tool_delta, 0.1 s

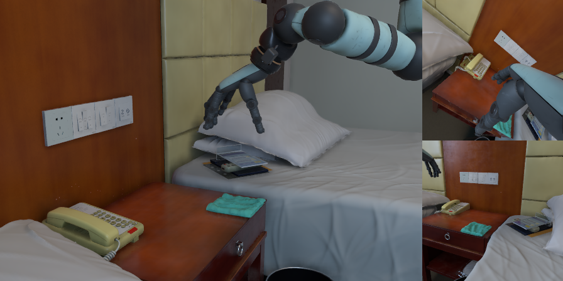R 48 161 840, 0 100 0, -91 0 42, 96, tips 15 -12 123, 26 105 124, 5 106 125, -16 106 122, -40 102 103. Base. Camera 1007, 0 22 97, 100 0 0

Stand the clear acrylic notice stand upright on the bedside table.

R500500500500500500500 B502475500
